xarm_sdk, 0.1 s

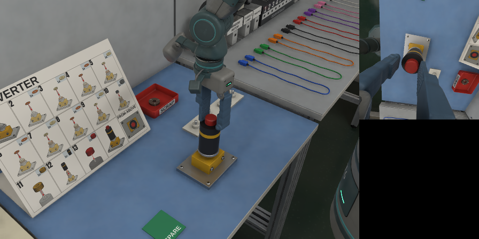R 515 -65 170, 0 -1 -100, 91 -42 0, 44. Base. Camera 334 632 748, 26 -73 -64, -94 -34 1
arm.set_servo_cartesian([514.9, -65.5, 170.3, 180.0, 0.4, 65.2])
arm.set_gripper_position(418)
base.move(0.0, 0.0, 0.0)

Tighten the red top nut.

arm.set_servo_cartesian([516.5, -56.6, 171.1, 179.7, 0.0, 94.3])
base.move(0.2, -0.1, 0.0)
